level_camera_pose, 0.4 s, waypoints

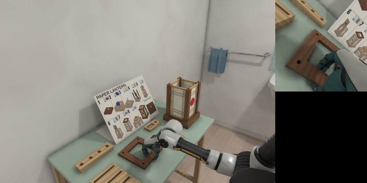R 41 698 712, 0 100 -1, -80 0 60, 35, tips 15 22 124, 24 73 126, 7 72 126, -10 40 66, -22 39 60. Base. Camera 714, -2 43 90, 100 4 0
R510675428500600499420500560035t500500500i500500500m500500500r500500500l500500500 B500500500

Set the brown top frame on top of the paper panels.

R510675428500600499420500560015t503532489i498482495m499483495r500500497l501500497
